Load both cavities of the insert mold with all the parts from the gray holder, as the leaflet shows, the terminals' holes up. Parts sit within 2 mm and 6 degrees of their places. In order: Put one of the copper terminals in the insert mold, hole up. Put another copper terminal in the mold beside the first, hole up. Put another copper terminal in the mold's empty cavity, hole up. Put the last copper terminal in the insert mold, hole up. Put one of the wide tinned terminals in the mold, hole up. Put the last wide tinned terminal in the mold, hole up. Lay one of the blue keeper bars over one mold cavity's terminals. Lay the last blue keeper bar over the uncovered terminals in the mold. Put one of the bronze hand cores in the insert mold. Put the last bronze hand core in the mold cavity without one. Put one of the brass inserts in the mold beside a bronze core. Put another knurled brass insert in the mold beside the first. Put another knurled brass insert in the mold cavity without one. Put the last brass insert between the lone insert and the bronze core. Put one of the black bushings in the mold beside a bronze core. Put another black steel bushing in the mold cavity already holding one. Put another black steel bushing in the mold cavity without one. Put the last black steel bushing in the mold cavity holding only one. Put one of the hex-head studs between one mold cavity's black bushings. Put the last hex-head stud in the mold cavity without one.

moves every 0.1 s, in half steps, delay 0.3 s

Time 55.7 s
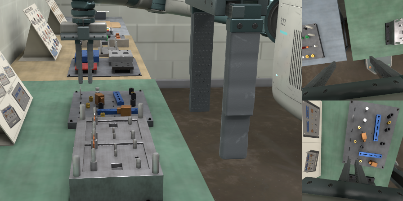C517 R452583568500600500600500510016e512525630 L515543360500600500489500599128e586513331

R473526635
R477544618e528514523
R483560593
R488560563
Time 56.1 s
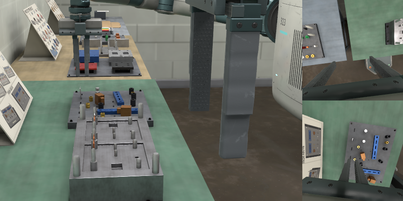C517 R446584592500600499600500510016e519527637 L515542360500600500489500599128e586513331

R494550536
R498534516
hold
hold
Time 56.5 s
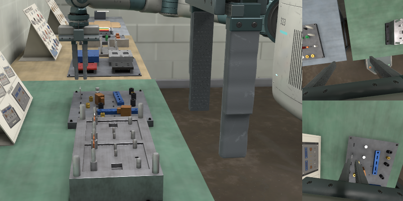C517 R443593607501600500600499510016e522530639 L515542360500600500489500599128e586513331

hold
hold
R502514500
R502528500
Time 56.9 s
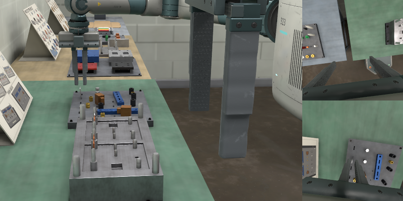C517 R443597608500600500600500510016e522531639 L515542360500600500489500599128e586513331

R502534500
R500530500
R500520500
hold
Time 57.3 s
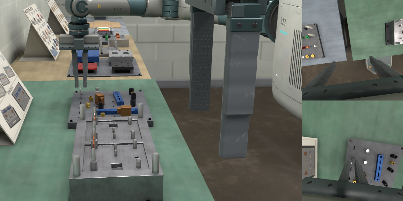C517 R443600608500600500600500510016e522532639 L515542360500600500489500599128e586513331

hold
hold
R502498498500500500484
hold
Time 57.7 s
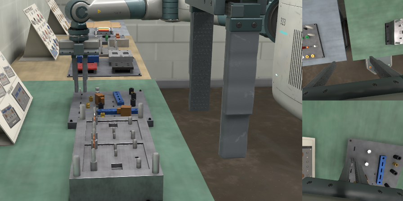C517 R443603608500600500600500510016e522533639 L515542360500600500489500599128e586513331

hold
R502498500
hold
hold
R502482500
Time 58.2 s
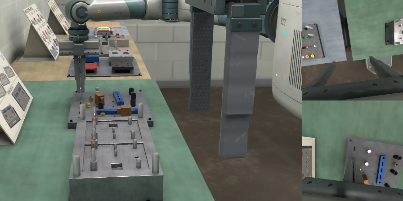C517 R443603608500600500600500510002e522533639 L515542360500600500489500599128e586513331

R502462500
R503430497
R504402491
R510386467
R514384440
R519396410e471454473
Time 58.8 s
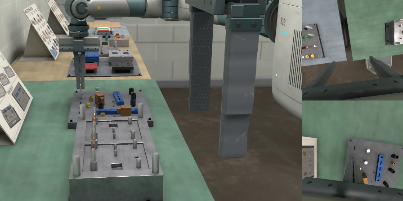C517 R443597608500600500600500510002e522530639 L515542360500600500489500599128e586513331

R522414388
R526436370
R527456363
R529474357
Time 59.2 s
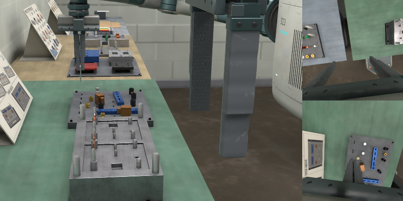C517 R445579597500600500600500510002e518523636 L515542360500600500489500599128e586513331

R529486355
R530494353e443488436
R530498353e445488434
R530498353e441490425
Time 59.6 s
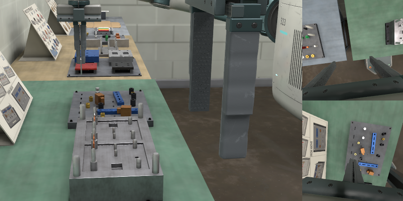C517 R449572575500600501600500510002e511520628 L515543360500600500489500599128e585513331

R530498353e441492419
R530498353e440490410
R530500353e442488403
R530498353
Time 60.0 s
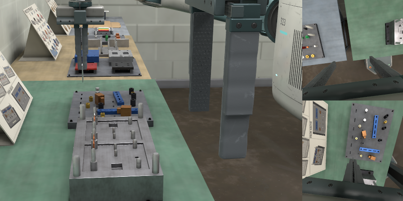C517 R453571551500600501600500510002e501518617 L515542360500600500489500599128e586513331

R529498355
R529498355
R529498355
R529498355
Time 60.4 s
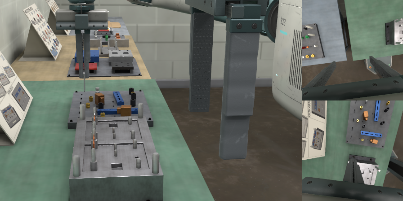C517 R458572527500600501600500510002e492516600 L515543360500600500489500599128e586513331

R529498355
R529498355
R529500355
R529498355e486490363
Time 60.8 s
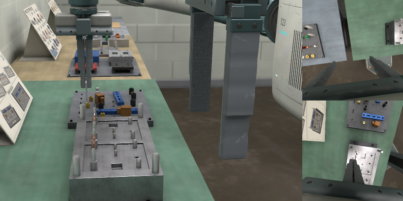C517 R462571503501600501600499510002e485515580 L515543360500600500489500599128e585513331

R529500355e493492361
R527504363e500494367
R525512372
R521526398
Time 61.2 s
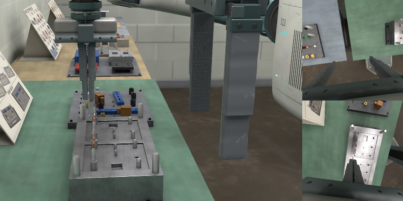C517 R466572478501600501600499510002e483513558 L515543360500600500489500599128e585513331

R517542426
R512558458
R507568479
R503560495
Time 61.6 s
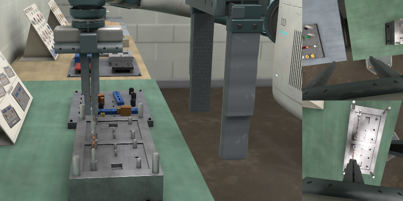C517 R470574458501600501600499510002e483514541 L515543360500600500489500599128e585513331

R502546500
R502524500
R502510502
hold
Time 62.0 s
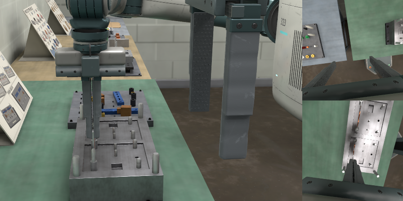C517 R471585454500600500600500510002e483520538 L515543360500600500489500599128e585513332

hold
hold
hold
hold
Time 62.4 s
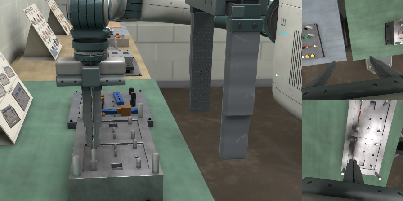C517 R471587454500600500600500510002e483521538 L515543360500600500489500599128e585513331

R503500503
R503502503
R503508503
R502512502
R502516502
R502516502
R502516500
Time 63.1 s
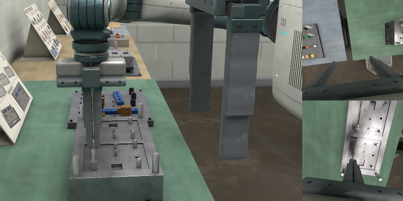C517 R471588454500600500600500510002e483522539 L515543360500600500489500599128e585513331

R502514500
hold
hold
hold
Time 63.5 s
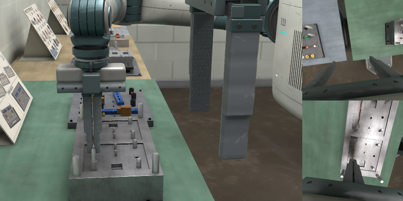C517 R471591454500600500600500510002e483524538 L515543360500600500489500599128e585513332

hold
R502500502498500500510
R502500502498500500506
R502492502
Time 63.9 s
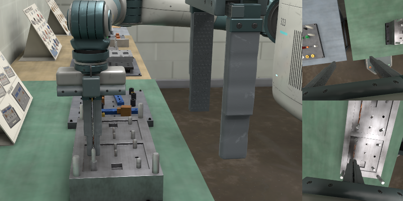C517 R471592454500600501600500510002e483524538 L515543360500600500489500599128e585513332

R502476502
R503458503
R502444502
R502446511
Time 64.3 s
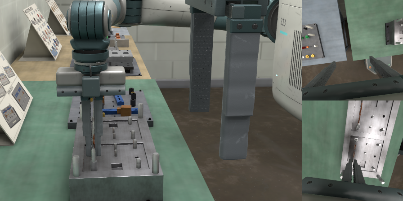C517 R471591454501600500600499510006e483524539 L515543360500600500489500599128e585513331

R503458523
R505474550
R504486583500498502500
R505492614
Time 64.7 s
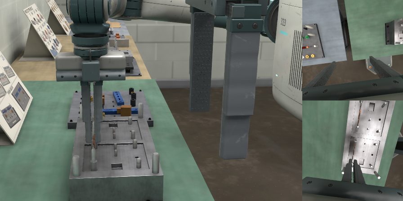C517 R471583455500600500600500510006e483519540 L515543360500600500489500599128e585513331

R506496635500496500500
R506498645
R507498649
R506498651502498498500
